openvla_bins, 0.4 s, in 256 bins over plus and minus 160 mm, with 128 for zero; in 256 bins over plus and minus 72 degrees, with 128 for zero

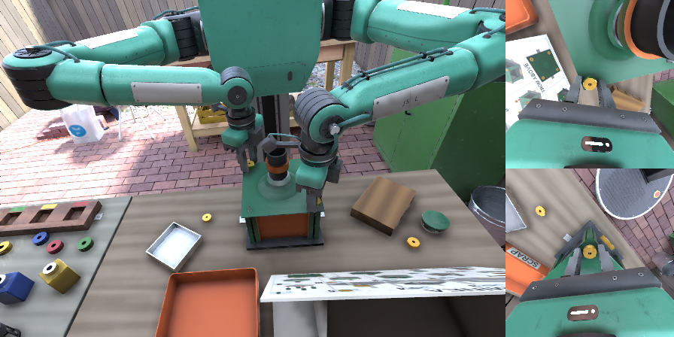R -10 -15 664, 12 75 65, 54 -60 59, 32. L 135 68 543, 12 74 66, 44 -64 63, 33. Base. Camera 1392, -12 -75 -65

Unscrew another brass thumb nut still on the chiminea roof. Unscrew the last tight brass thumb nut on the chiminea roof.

128 128 128 138 190 183 75 128 128 128 138 190 183 75 128 128 128
